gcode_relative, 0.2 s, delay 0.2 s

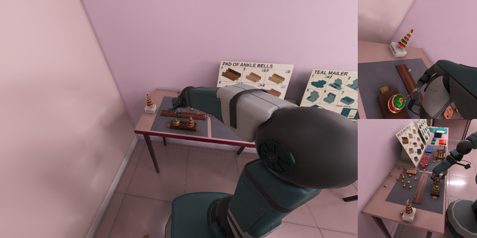R 528 188 109, 6 3 -100, 94 34 7, 0, tips 18 35 106, 19 56 108, 6 44 67. Base. Camera 21 173 579, 70 0 -71, 0 -100 0

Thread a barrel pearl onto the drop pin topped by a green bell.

G91 G1 X0.1 Y-0.4 Z-8.7 A0.0 B0.0 C0.0 S0.4
